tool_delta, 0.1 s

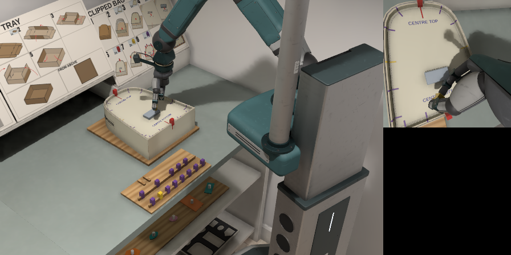R -109 1036 1488, -9 81 -58, 5 59 81, 7, tips 22 19 125, 20 41 115, 5 40 64. Base. Camera 1979, 0 60 80, 100 -1 0

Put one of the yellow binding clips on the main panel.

R498559464500514521493t500505500i500496497m500500500
